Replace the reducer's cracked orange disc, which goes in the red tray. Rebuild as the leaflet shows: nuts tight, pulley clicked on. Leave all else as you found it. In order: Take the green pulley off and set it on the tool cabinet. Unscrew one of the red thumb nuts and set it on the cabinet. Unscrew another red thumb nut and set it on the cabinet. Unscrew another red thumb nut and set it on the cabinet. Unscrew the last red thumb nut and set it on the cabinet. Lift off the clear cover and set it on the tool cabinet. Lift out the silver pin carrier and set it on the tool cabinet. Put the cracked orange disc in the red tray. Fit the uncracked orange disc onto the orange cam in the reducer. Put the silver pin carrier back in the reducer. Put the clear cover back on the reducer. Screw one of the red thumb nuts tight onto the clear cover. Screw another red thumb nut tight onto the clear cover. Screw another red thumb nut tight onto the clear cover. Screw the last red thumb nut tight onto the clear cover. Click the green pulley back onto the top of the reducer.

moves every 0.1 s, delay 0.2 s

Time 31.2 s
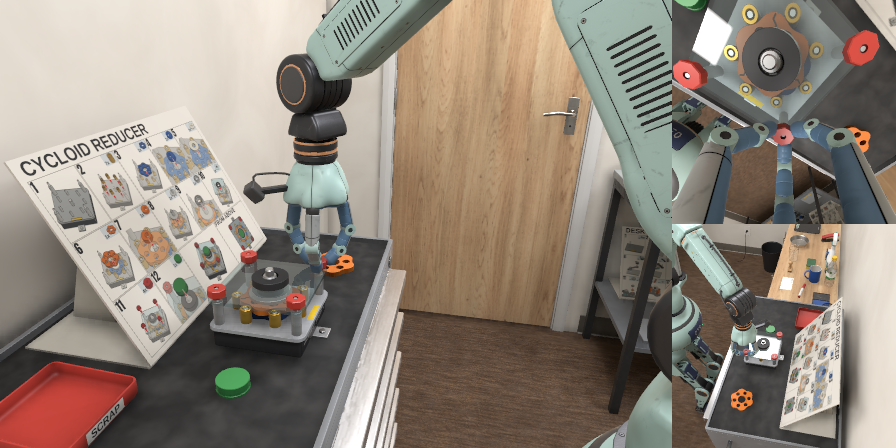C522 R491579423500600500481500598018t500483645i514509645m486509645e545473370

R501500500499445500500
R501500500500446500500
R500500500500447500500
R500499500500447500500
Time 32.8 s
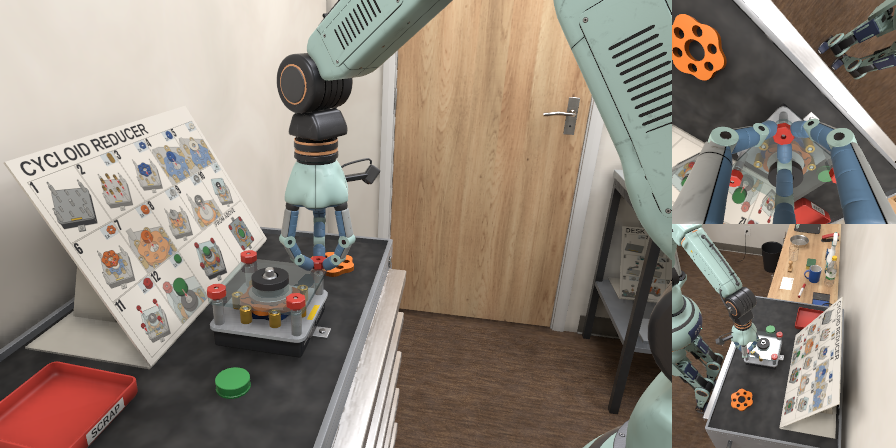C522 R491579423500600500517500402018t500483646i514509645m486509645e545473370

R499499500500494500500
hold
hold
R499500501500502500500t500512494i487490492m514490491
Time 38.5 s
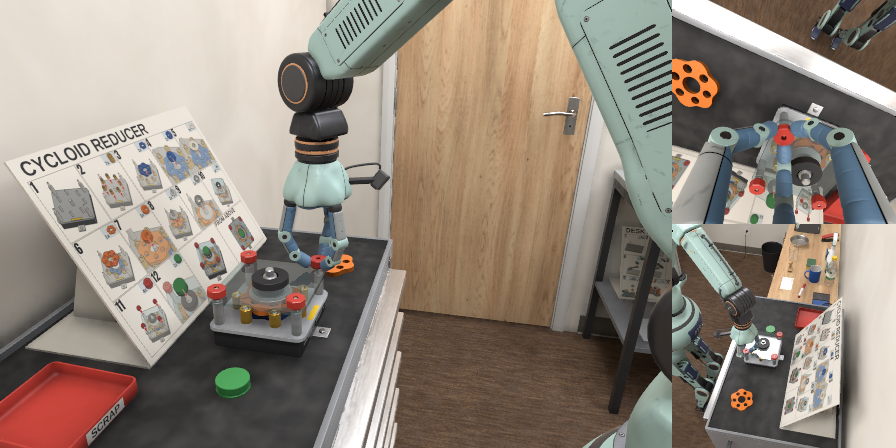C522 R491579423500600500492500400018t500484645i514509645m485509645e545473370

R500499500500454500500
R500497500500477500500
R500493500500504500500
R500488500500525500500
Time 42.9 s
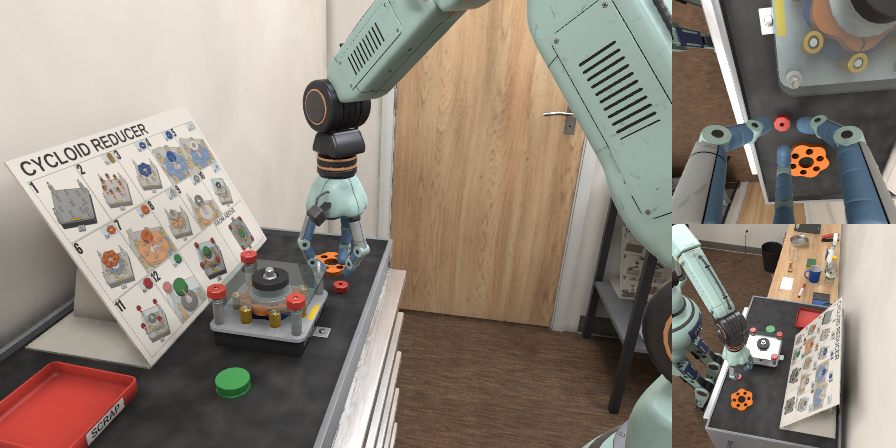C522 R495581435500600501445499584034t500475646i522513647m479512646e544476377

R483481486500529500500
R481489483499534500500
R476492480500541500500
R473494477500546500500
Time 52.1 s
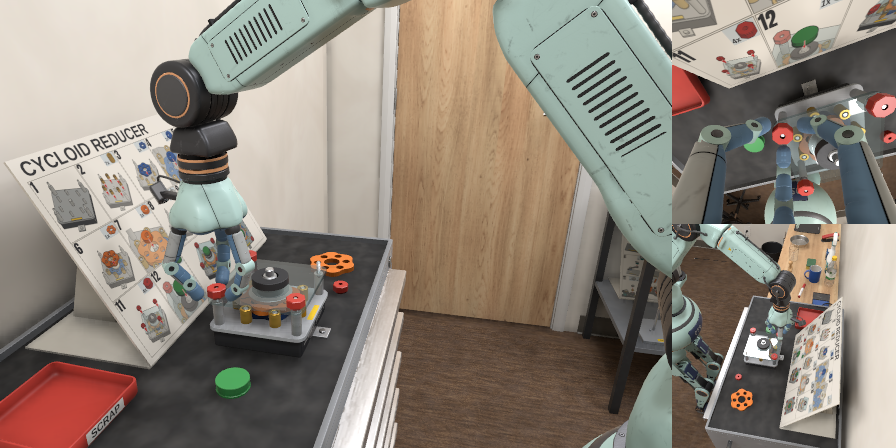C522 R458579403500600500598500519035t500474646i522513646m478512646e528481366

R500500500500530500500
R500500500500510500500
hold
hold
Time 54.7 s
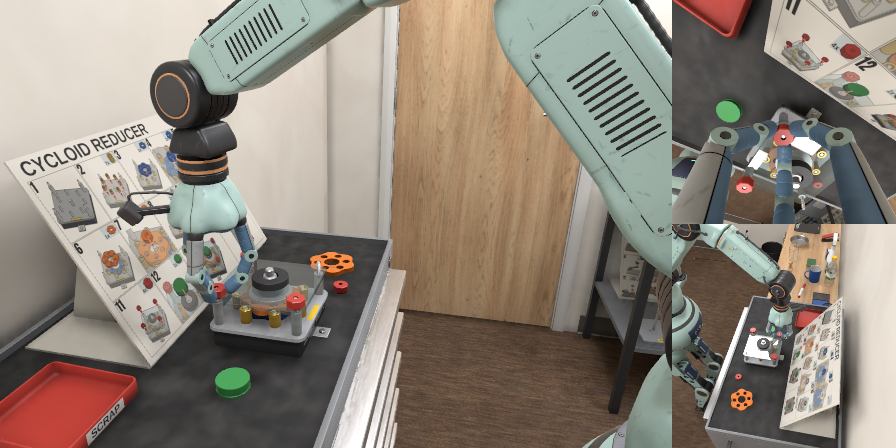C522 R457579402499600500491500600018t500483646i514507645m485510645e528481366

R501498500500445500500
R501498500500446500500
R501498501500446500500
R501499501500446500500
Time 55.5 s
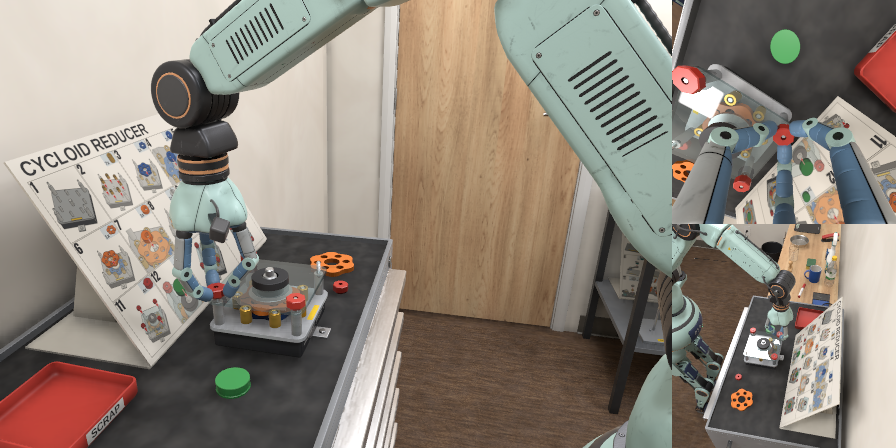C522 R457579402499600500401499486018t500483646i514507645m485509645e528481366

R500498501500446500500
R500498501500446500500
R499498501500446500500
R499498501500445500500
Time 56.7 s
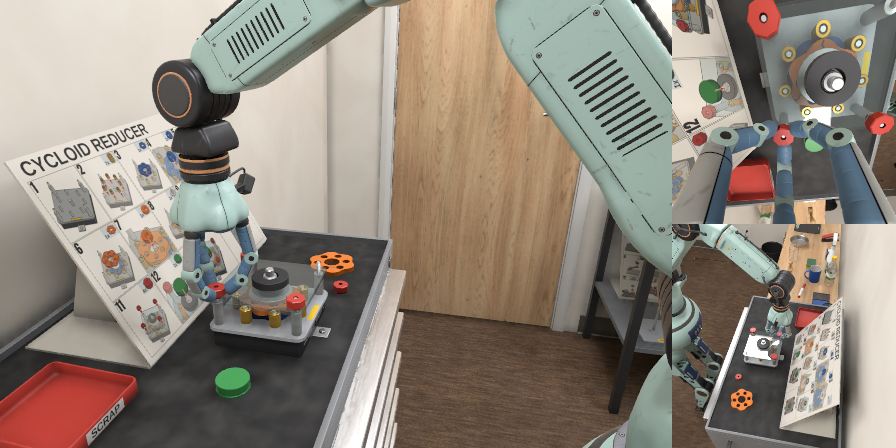C522 R458579403500600500569500427018t500483646i514508645m485509645e528481366

hold
R499498499500502500500t500517491i479490487m521485486
R499498499500505500500t500506497i492496496m508495496
R499498499500513500500t500499500i501501500m499500500
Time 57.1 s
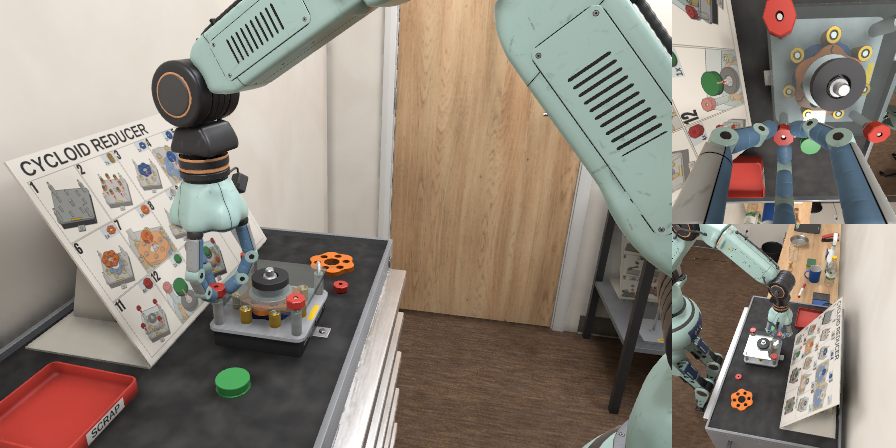C522 R458579403500600500570500428018t500483646i514508645m485509645e528481366

R500499499500524500500t500497500i502502500m497501500
R500499500500537500500t500495500i503503500m495501500
R500500500500547500500
R500500500501551500500t500498500
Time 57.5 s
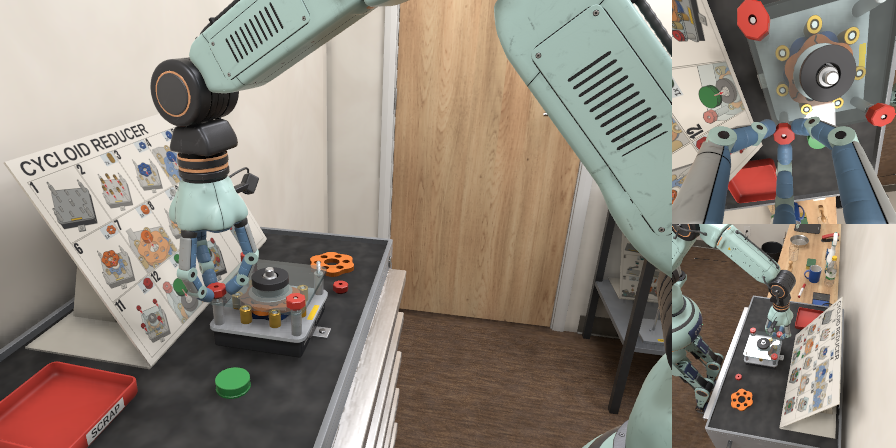C522 R457579402500600500541500409025t500479646i518509646m482511646e528481366

R500500500501552500500t500499500i502502500
R500500500500551500500t500498500i503502500m499501500
R500500500500551500500t500498501m499501501
R500500500500552500500i502501501m498501501
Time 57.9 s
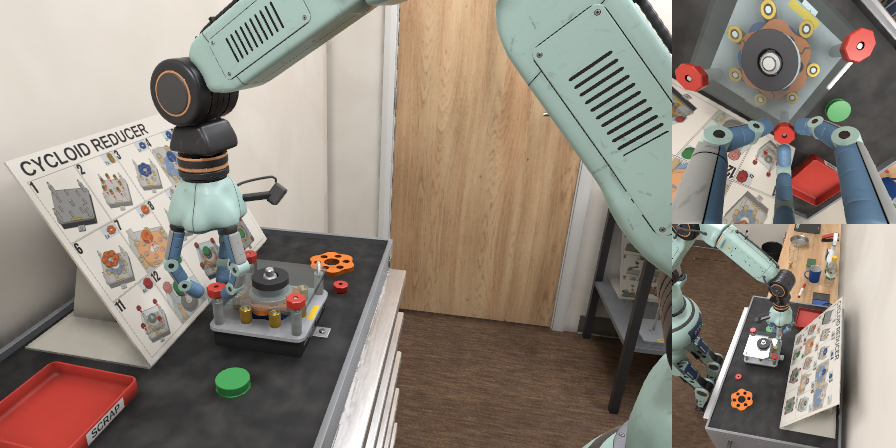C522 R457579402500600500458500409031t500476646i520512646m480512646e529481366

R500500500500552500500
R500500500500551500500
R500500500500552500500
R500500500500552500500
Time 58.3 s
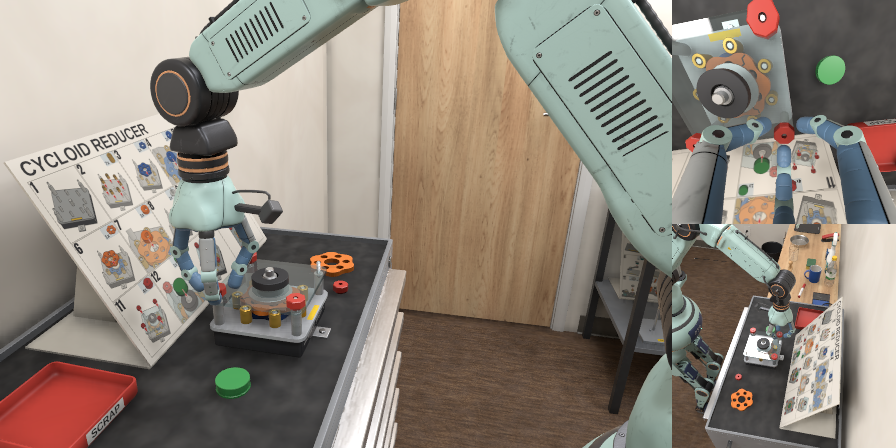C522 R457579402500600500406500466034t500475647i522513647m478513647e528481366

R500500500500552500500
R500500500500552500500
R500500500500552500500
R500500500500552500500
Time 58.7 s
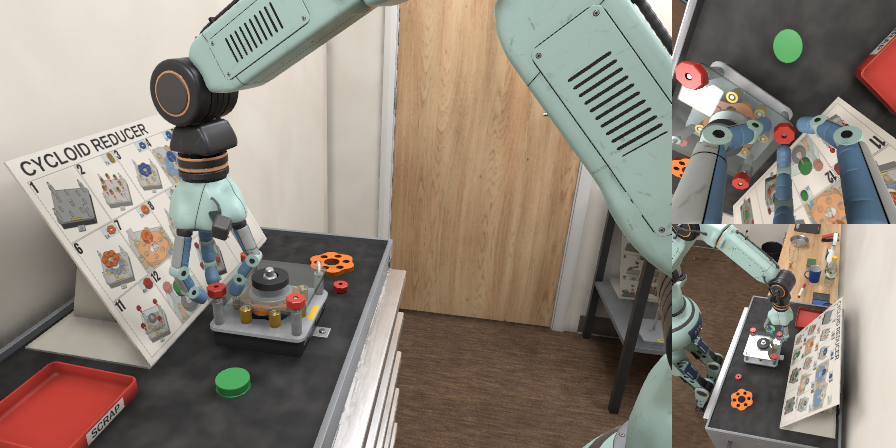C522 R457579402500600500409500542034t500475647i522513647m478513647e528481366

R500500500501551500500
R500500500501552500500
R500500500500552500500
R500500500500551501500
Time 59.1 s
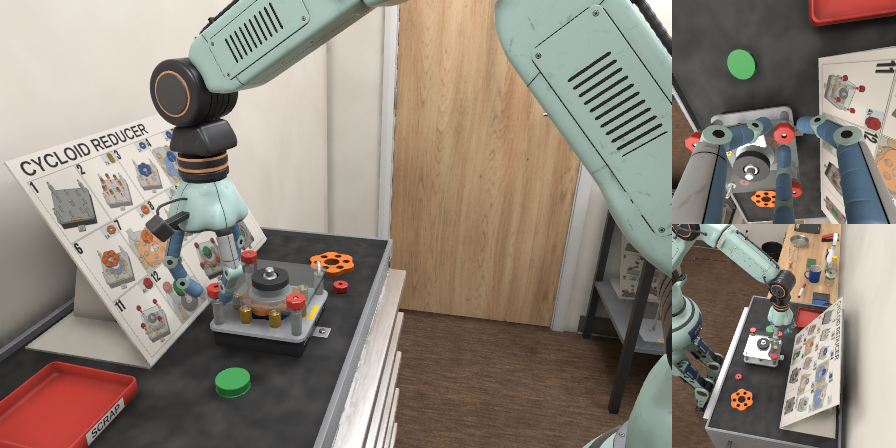C522 R457579402500600500456500590034t500475647i522513647m478513647e528481366

R500500500501552500500
R500499500500552500500
R500500500500552500500
R500500500500551500500
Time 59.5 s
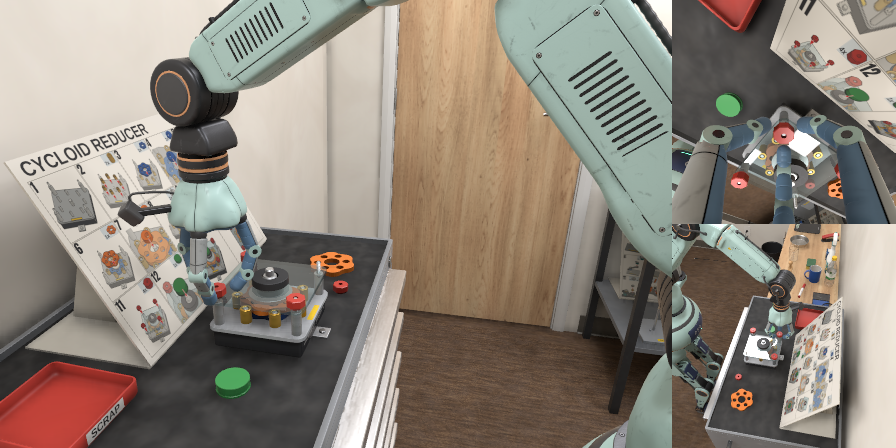C522 R457579402500600500531500595034t500475647i522513647m478513647e528481366

R500500500501551500500
R500500500501553500500
R500500500500553500500
R500500500500551500500
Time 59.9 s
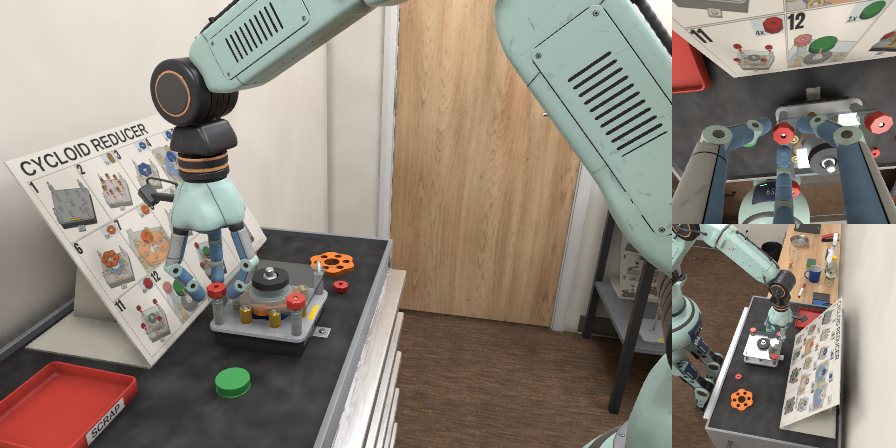C522 R457579402500600500593500537034t500475647i522513647m478513647e528481366

R500500500501548500500
R500500500501530500500
R500500500500510500500
R500500500
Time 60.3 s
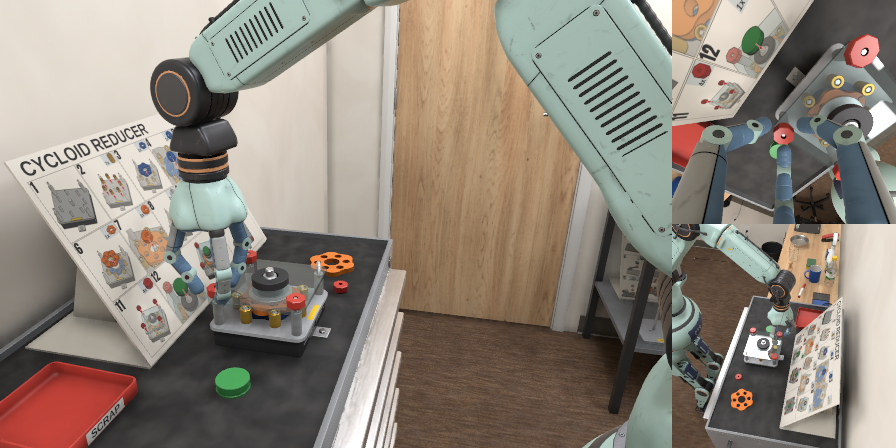C522 R457579402500600500598500482034t500475647i522513647m478513647e528481366

hold
R500500500500500500500t500506500i495497500m504498500
hold
Rt500506500i495497500m504498500
Rt500504500i496498500m504497500
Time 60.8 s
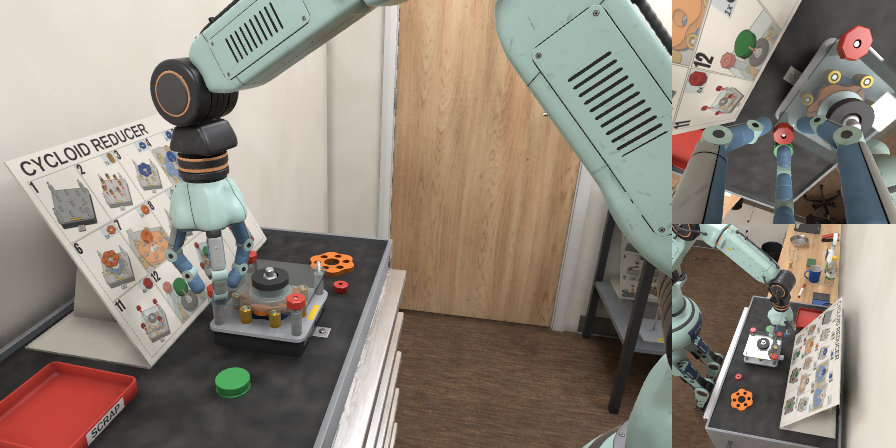C522 R457579402500600500598500482030t500478647i520512647m479512647e528481366

Rt500503498i496498498m504498498
Rt500510495i487492493m512493494
R500500500500496500500t500513493i484490490m515491491
R500499500500478500500t500515493i481489489m517490490
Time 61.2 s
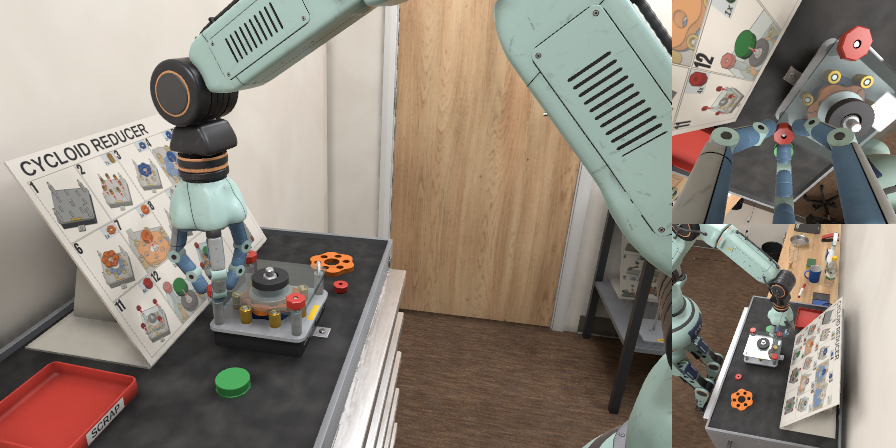C522 R457579403500600500598500483020t500482646i515509646m484509646e528481366

R500499500500458500500t500516492i480489488m519489489
R500499500499448500500t500518491i479488486m521489487
R501499500499446500500t500520489i477486484m524487484
R501499500500446500500t500522487i474485481m527486481
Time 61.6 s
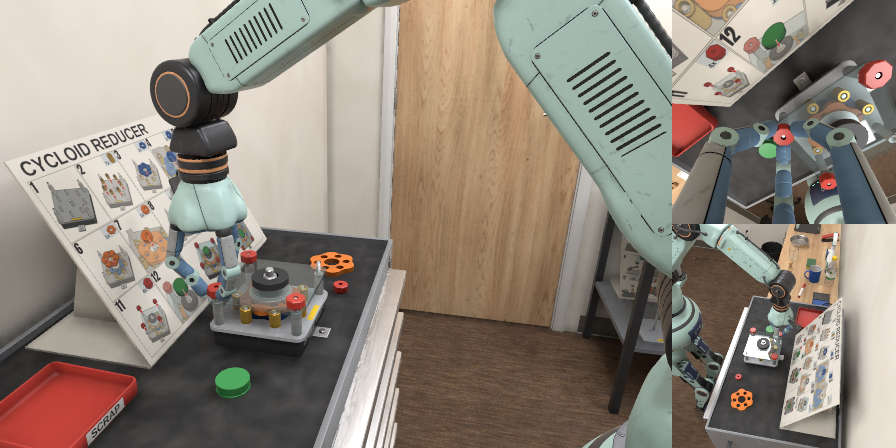C522 R457579403500600500590500543019t500483646i514508645m484508645e528481366

R501499499500445500500t500523486i473484480m528485480
R501499500500446500500
R501499500499447500500t500522487
R501499500499447500500
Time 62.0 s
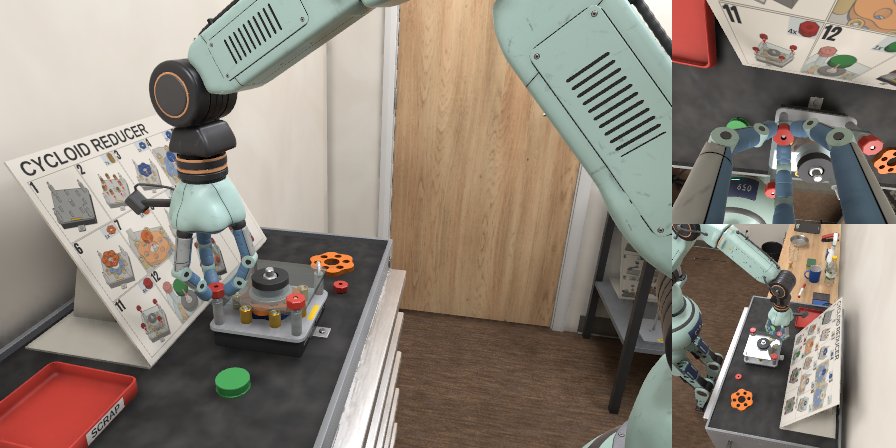C522 R457579402500600500540500592018t500483645i514508645m484509645e528481366

R501499501500446500500
R501499501500445500500
R501499501500446500500
R501499501499447500500
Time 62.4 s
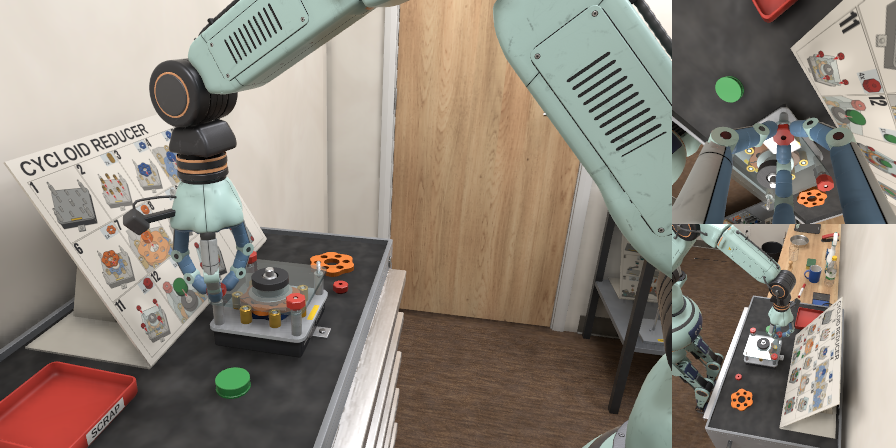C522 R457579402500600500461500592018t500483645i514508645m485509645e528481366

R501499501499446500500
R501499501500446500500
R501499501500445500500
R500499502500446500500
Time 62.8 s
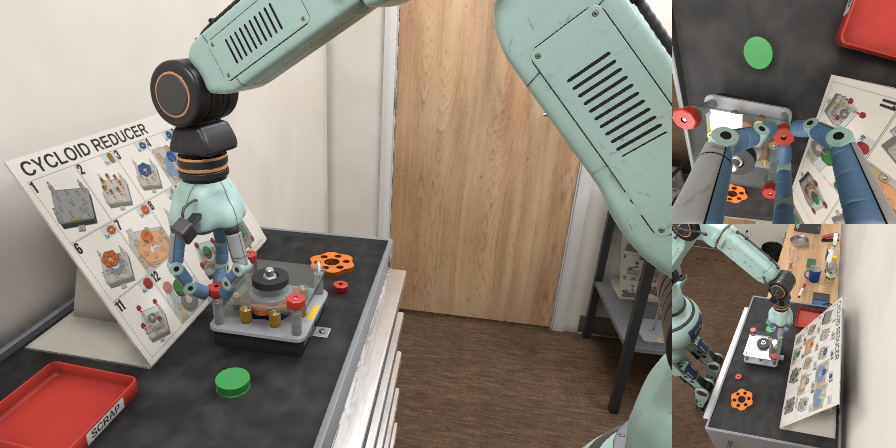C522 R457579402500600500403500526018t500483645i515508645m485509645e528481366

R500499502500447500500
R500498501500447500500i472486480m526484481
R500499501500445500500
R500499501500446500500
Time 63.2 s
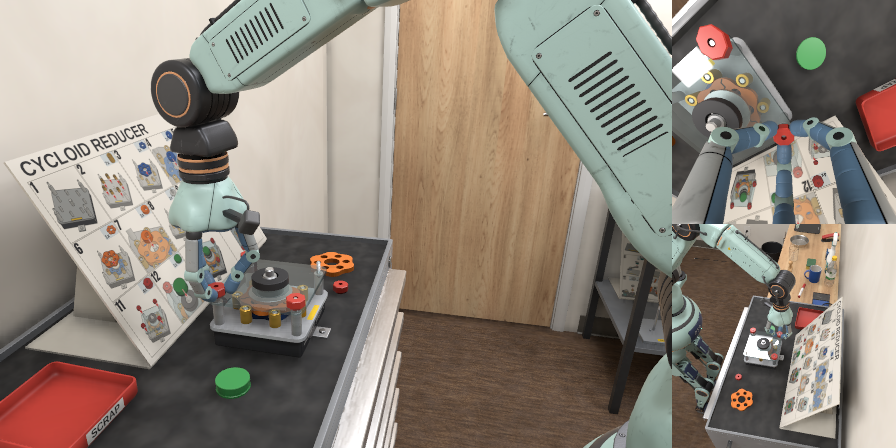C522 R458579402500600500410500457018t500483645i515508645m485509645e528481366

R500498501500446500500
R499499501500446500500
R499499501500447500500
R499498501500446500500
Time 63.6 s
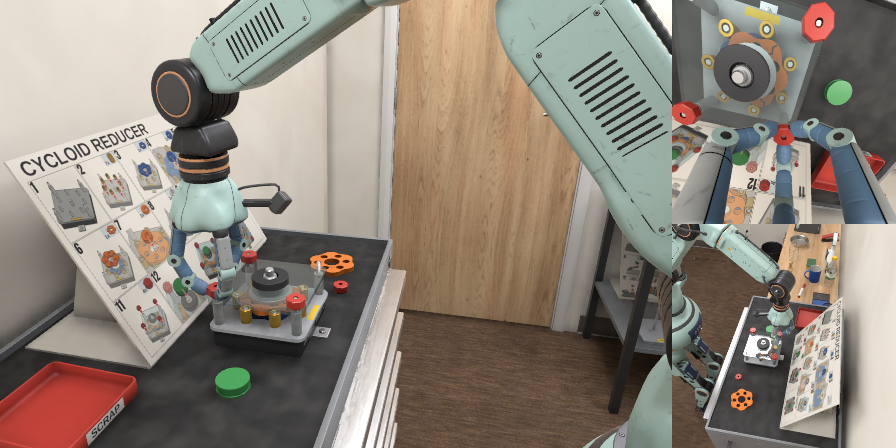C522 R458579402500600500479500402018t500483645i514508645m484509645e528481366

R499498500500447500500
R499499500500446500500
R500499500500449500500
R500498500500468500500
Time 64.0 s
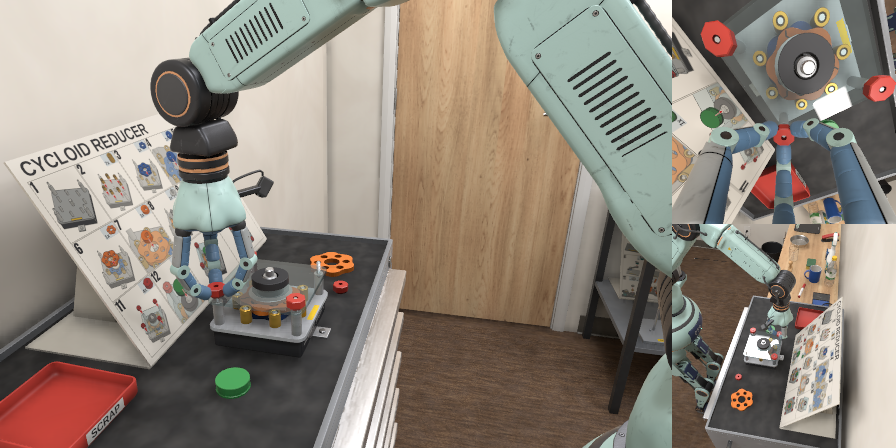C522 R458579403500600500547500411018t500484645i514508645m484509645e528481366

R500498500500489500500
Rt500520489i476486483m525486483
Rt500515492i481489488m519489488
hold
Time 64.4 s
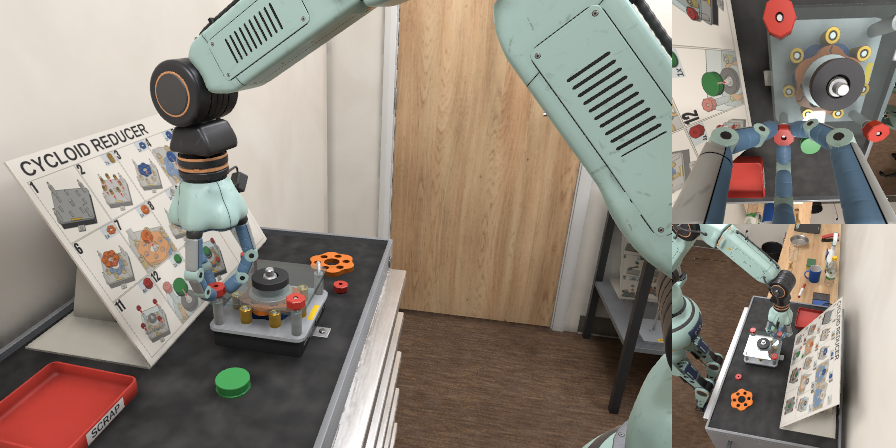C522 R458579403500600500570500429018t500483645i514508645m484509645e528481366

hold
hold
R500498499
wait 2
R500498499500501500500t500508497i490494495m510494495
R500498499500504500500t500501500i499500500m501500500
R500498500500513500500t500498500i502501500m498501500
R500499500500523500500t500496500i503502500m496502500
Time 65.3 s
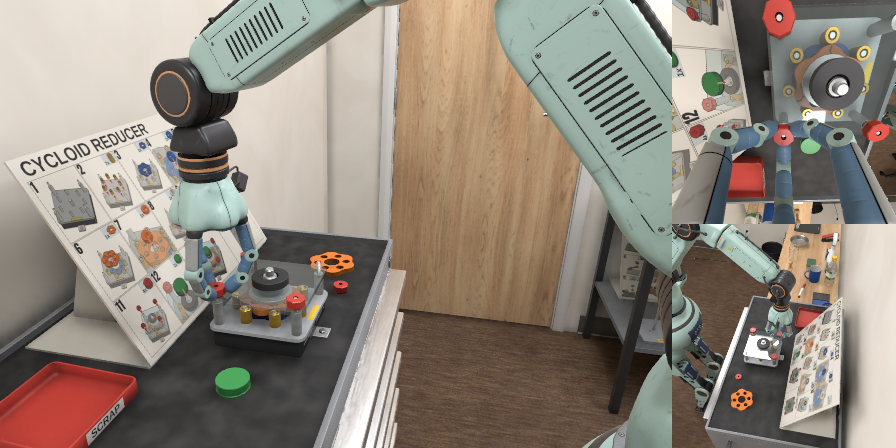C522 R458579403500600500569500428019t500482646i515508646m484509645e528481366

R500499500500536500500t500496499i502502499
R500500500500547500500
R500500500500551500500t500498500i503502500
R500500500500553500500t500498501m499501501
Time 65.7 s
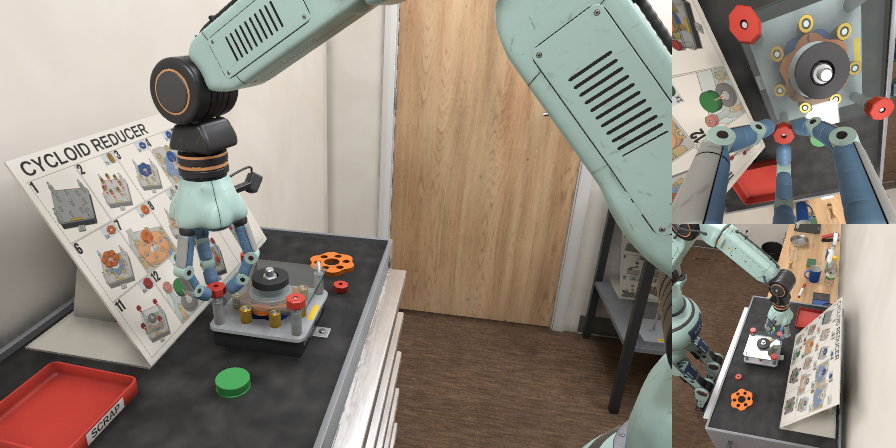C522 R458578402500600500524500403028t500478646i518510646m480511646e529481366

R500500500500552500500t500498501i503502501m499501501
R500500500500551500500t500498501m498501501
R500500500501552500500m499501500
R500500500501553500500
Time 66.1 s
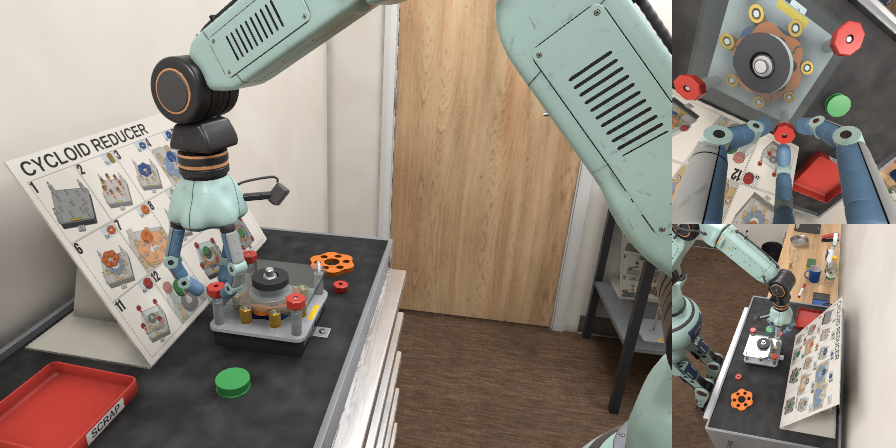C522 R458578402500600500449500414033t500476646i521512646m479512646e529481366

R500500500500552500500
R500500500500551500500
R500501500500552500500
R500500500500551500500
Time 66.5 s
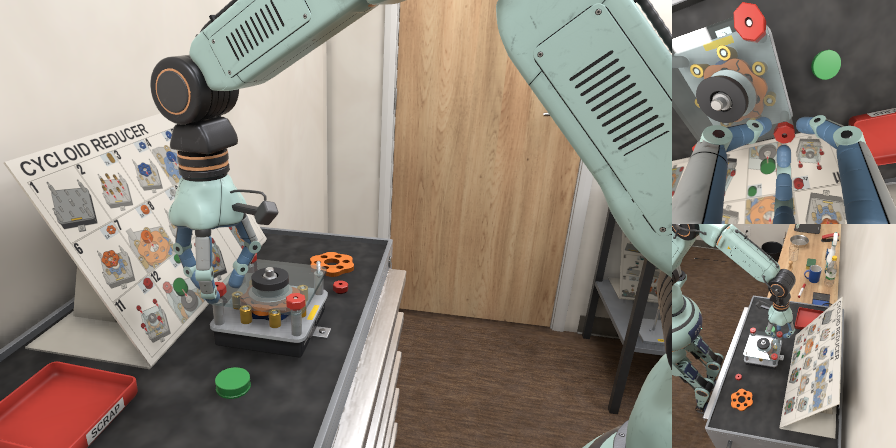C522 R458578403500600500406500466034t500475647i521512647m478512646e529481366

R500500500500552500500
R500500500500552500500
R500500500500552500500
R500500500500552500500
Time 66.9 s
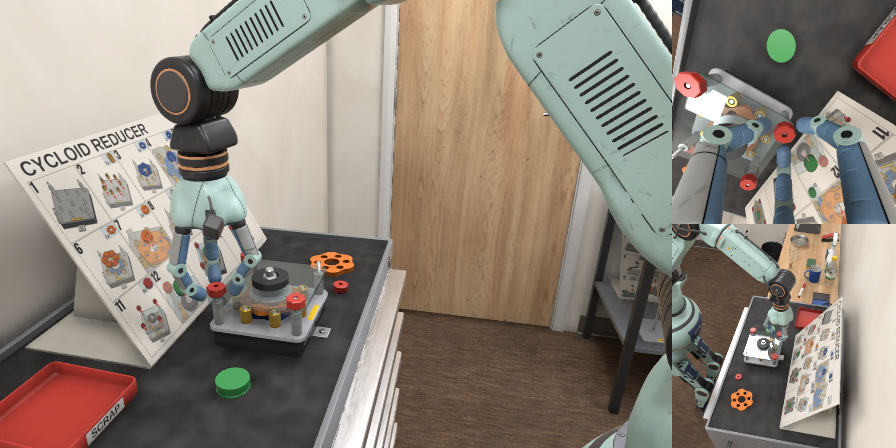C522 R458578402500600500413500550034t500475647i521513647m478513646e529481366

R500500500500551500500
R500500500501548500500
R500500500501531500500
R500500500500511500500
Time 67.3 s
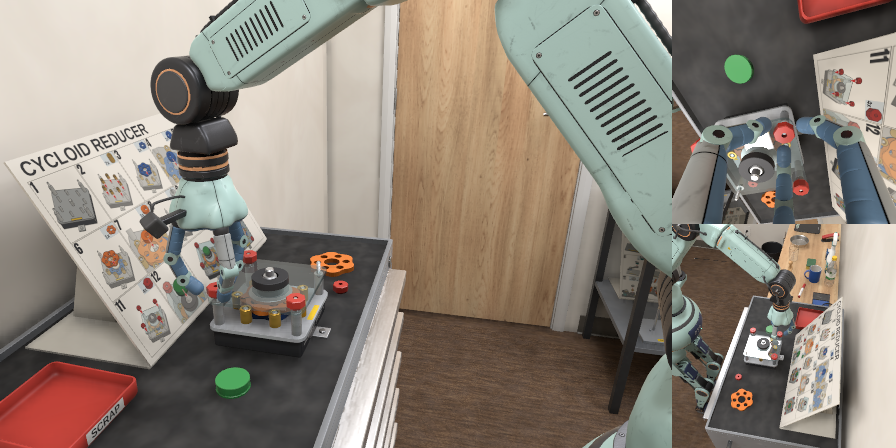C522 R458578402500600500464500593034t500475647i521513647m478513646e528481366

hold
hold
hold
hold
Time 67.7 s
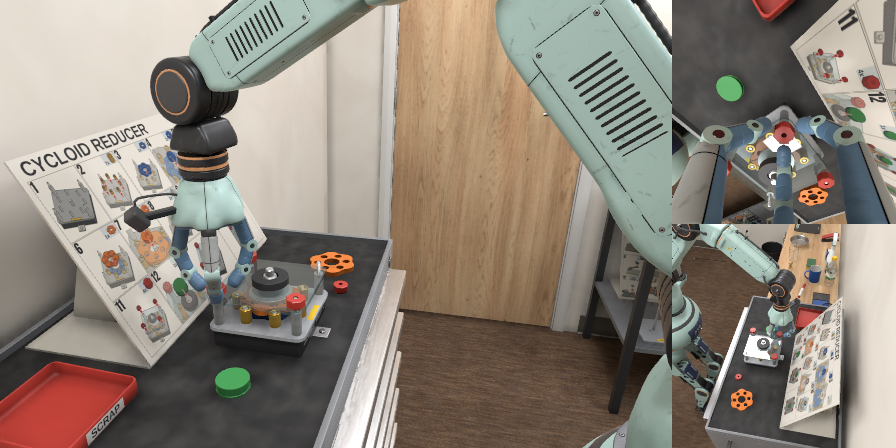C522 R458579403500600500481500598034t500475647i521513647m478513646e528481366

R500501500
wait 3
Rt500505500i496497500m504498500
hold
Rt500506500i496497500
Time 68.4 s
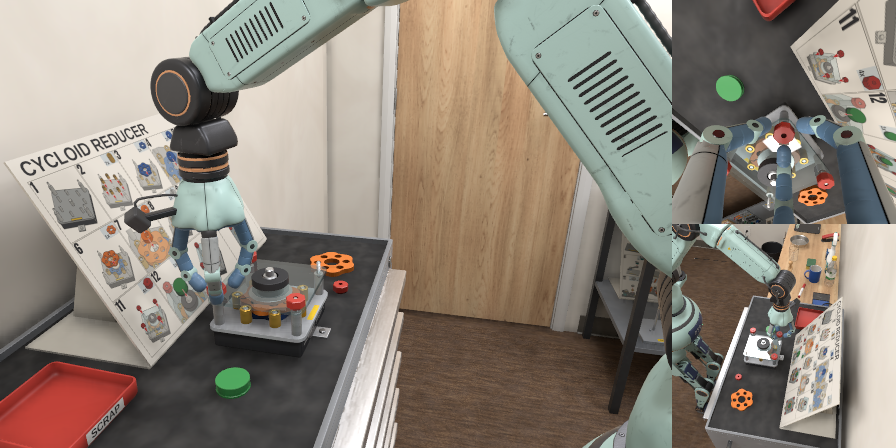C522 R458579403500600500481500598033t500476647i521512647m479512646e528481366

Rt500504500i496498500m504498500
Rt500503499i497499499m502499499
Rt500512494i486492492m513492493
Rt500520489i476486484m523487485
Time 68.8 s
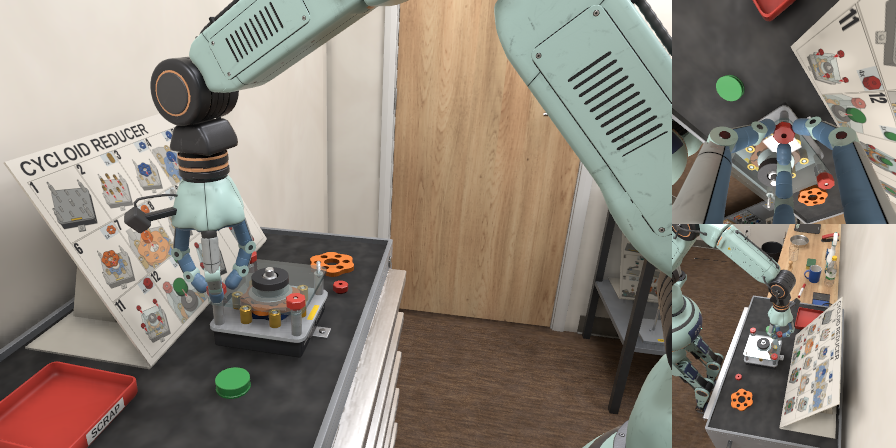C522 R458579402500600500481500598024t500480647i517510647m483510646e528481366

Rt500524486i472484479m526485481
R500499500500488500500t500521489i475485483m523487485
R499499500500466500500t500517491i479487487m518490489
R500499500500450500500t500515492i481487488m518492490
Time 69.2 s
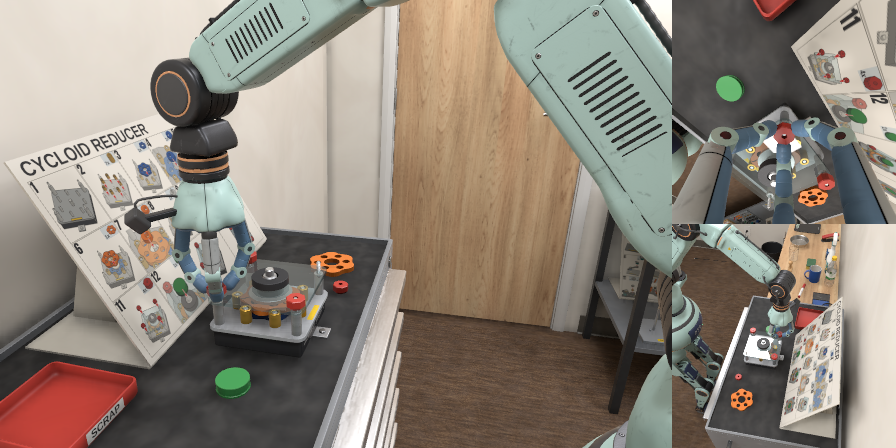C522 R458579402500600500479500598018t500483646i515509645m486508644e528481366

R500499500500446500500t500517491i480486487m520491488
R500499500499446500500t500519490i477484484m523490486
R500499500499444500500t500522488i474483481m525488483
R500499500500445500500t500523487i473482480m527487482
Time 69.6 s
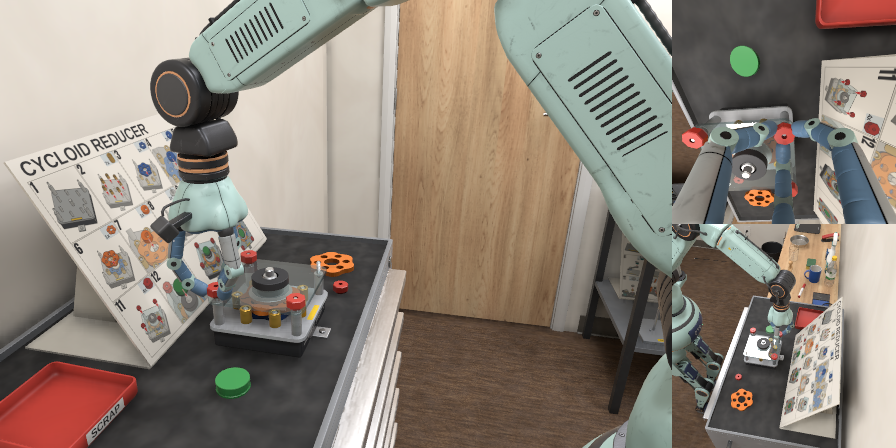C522 R458579402500600500414500550018t500483646i515509645m485507645e528481366

R500499500500445500500
R500499500500445500500t500522487m527488482
R500499500499445500500
R500499500499445500500
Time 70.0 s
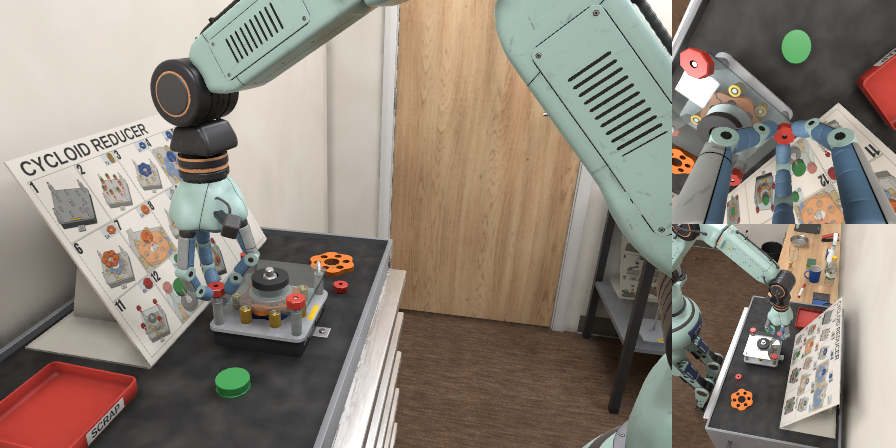C522 R457579403500600500404500471018t500483646i515509645m485508645e528481366

R500499500500445500500
R501498500500444500500
R501499499500444500500
R500500500500445500500i473481480
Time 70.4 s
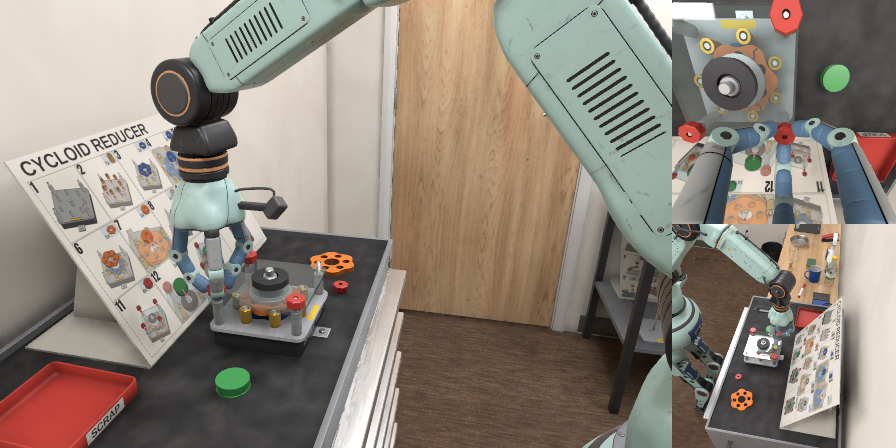C522 R457579403500600500457500410018t500483645i515509645m486508645e528481366

R500500500500445500500
R501500500500445500500
R501500500500446500500
R501498500500460500500
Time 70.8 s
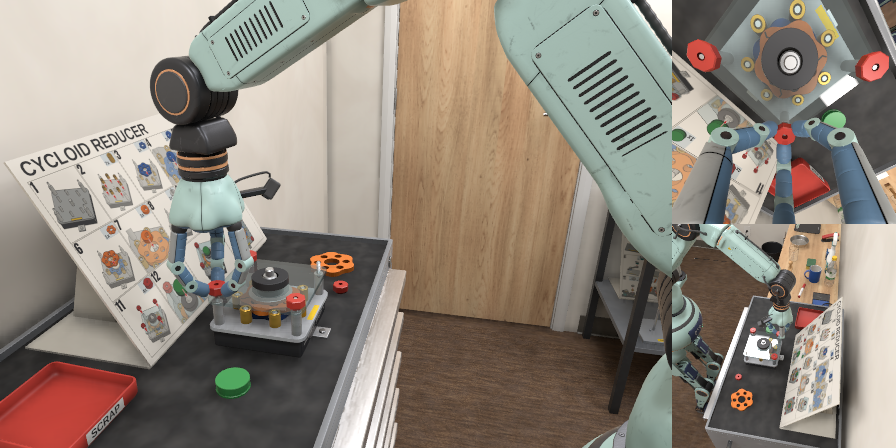C522 R457579402500600500537500407018t500483645i515509645m486508645e528481366

R501495500500488500500
R501489500500514500500
R500483500500531500500
R499484497500540500500
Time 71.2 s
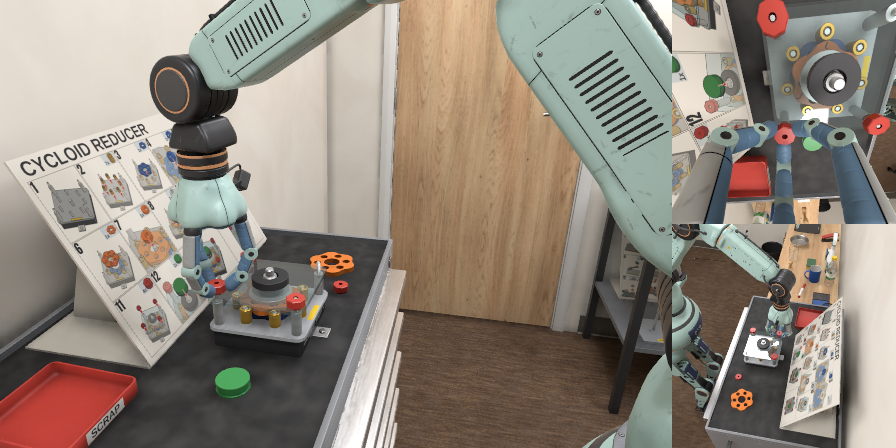C522 R457577402500600500562500422018t500483645i515509645m486508644e529480366

R495491491500546500500i473481479m527488482
R493499484500548500500
R491505480500548500500
R491509481500545500500
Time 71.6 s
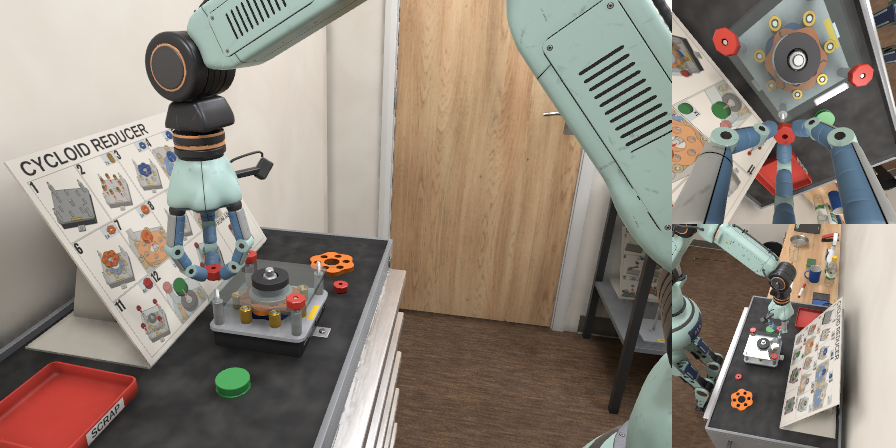C522 R456572400500600500505500400018t500483645i516509646m486509644e530479364

R493514486500542499500
R495518490500542500500
R496522491500546500500
R496523490500548500500m524487483
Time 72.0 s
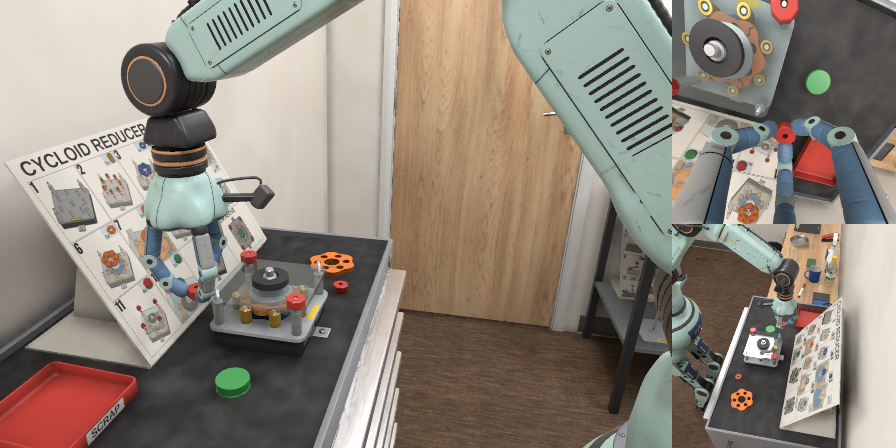C522 R453576393500600500443500418018t500483645i517508646m487509644e527481362

R496524491500548500500
R497527493500542501500
R498531494500532501500i471483478
R499529496500519500500
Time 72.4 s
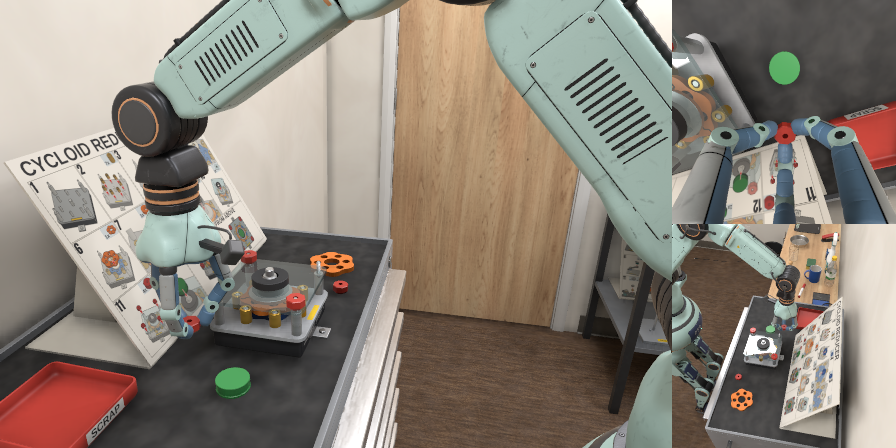C522 R451587389500600500403500474018t500483645i517508646m487509644e523484362

R499521499500508500500
R500512500t500519489i473484481m522488485
Rt500514493i479487487m516492491
R501501500i478487486
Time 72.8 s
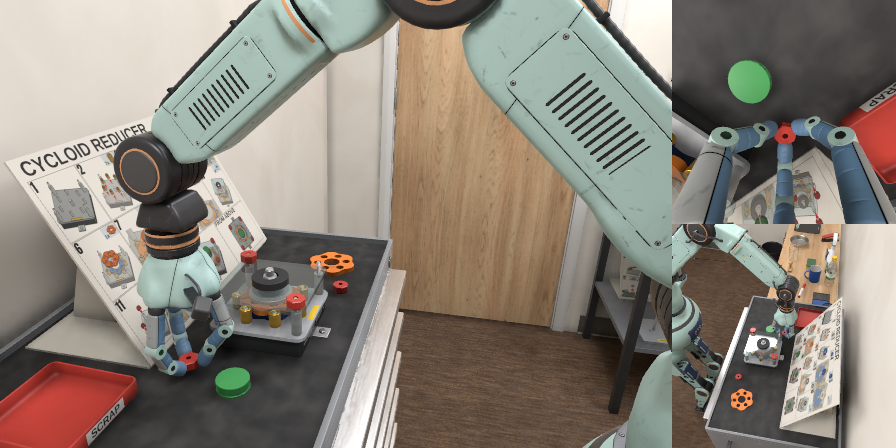C522 R450598387500600500400500499018t500483645i517508646m487509644e519488363

hold
hold
Rt500508497i489493494m509496496
R500500500t500501500i500499500m501500500
